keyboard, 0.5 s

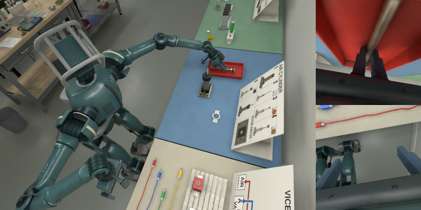R -279 799 209, 0 100 0, -29 0 -96, 110. L 326 962 969, 59 78 -22, 34 1 94, 11. Base. Camera 1844, -11 80 59, 99 14 0

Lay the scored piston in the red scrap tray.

L> w1 z15
